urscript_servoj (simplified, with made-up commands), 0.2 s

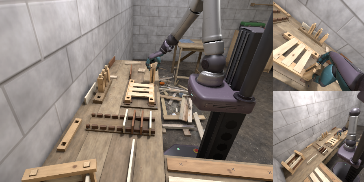R joints 61 22 4 122 67 33 -114, 357 -269 143, 1 2 -100, 100 -1 1, 31, tips 16 23 124, 24 69 126, 7 69 125, -10 43 56, -22 42 51. Torso joints 718. Base. Camera 393 834 606, 6 -86 -51, -100 -9 3
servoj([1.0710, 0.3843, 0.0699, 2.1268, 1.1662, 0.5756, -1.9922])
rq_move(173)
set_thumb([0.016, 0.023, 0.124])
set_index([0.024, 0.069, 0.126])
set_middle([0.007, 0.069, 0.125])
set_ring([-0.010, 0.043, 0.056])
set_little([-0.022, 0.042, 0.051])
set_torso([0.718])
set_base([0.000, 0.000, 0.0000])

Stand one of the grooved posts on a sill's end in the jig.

servoj([1.0770, 0.4034, 0.0782, 2.1274, 1.1904, 0.5640, -2.0225])
rq_move(212)
set_thumb([0.017, 0.041, 0.120])
set_index([0.023, 0.060, 0.123])
set_middle([0.006, 0.062, 0.123])
set_ring([-0.010, 0.042, 0.056])
set_little([-0.021, 0.041, 0.051])
